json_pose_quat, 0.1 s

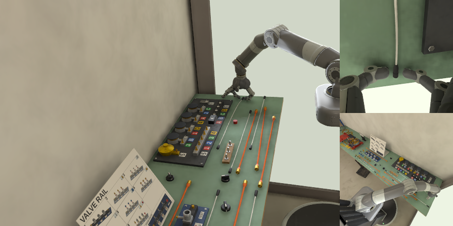R 581 -526 9, 1 -22 -98, 97 -23 6, 27, tips 0 -27 158, 30 124 157, 0 23 160, -30 124 157. Base. Camera 273 1548 1019, 33 -82 -46, -94 -32 -12
{"arm": {"position": [0.581, -0.526, 0.009], "rotation": [0.089, 0.780, 0.616, -0.063], "gripper": 0.027, "thumb": [0.000, -0.027, 0.158], "index": [0.030, 0.124, 0.157], "middle": [0.000, 0.023, 0.160], "ring": [-0.030, 0.124, 0.157]}, "base": [0.000, 0.000, 0.000]}

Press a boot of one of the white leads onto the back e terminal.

{"arm": {"position": [0.581, -0.527, 0.004], "rotation": [0.093, 0.778, 0.618, -0.060], "gripper": 0.020, "thumb": [0.000, -0.025, 0.158], "index": [0.030, 0.125, 0.156], "middle": [0.000, 0.018, 0.160], "ring": [-0.030, 0.125, 0.157]}}
